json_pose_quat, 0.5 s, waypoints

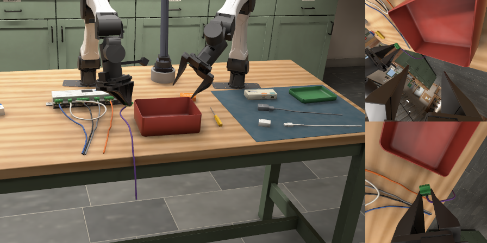R 477 -158 106, 21 15 -97, 65 71 25, 19. L 447 26 140, 46 -62 -63, 43 78 -45, 70. Camera 1971 -198 762, -89 13 -43, 12 99 6
{"right": {"position": [0.477, -0.158, 0.106], "rotation": [0.071, 0.362, 0.923, 0.109], "gripper": 0.019}, "left": {"position": [0.447, 0.026, 0.140], "rotation": [0.305, 0.139, 0.893, -0.299], "gripper": 0.070}}

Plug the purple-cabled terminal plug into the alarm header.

{"right": {"position": [0.370, -0.161, 0.083], "rotation": [0.101, 0.070, 0.991, 0.044], "gripper": 0.009}, "left": {"position": [0.394, 0.081, 0.136], "rotation": [0.340, 0.228, 0.908, -0.092], "gripper": 0.073}}
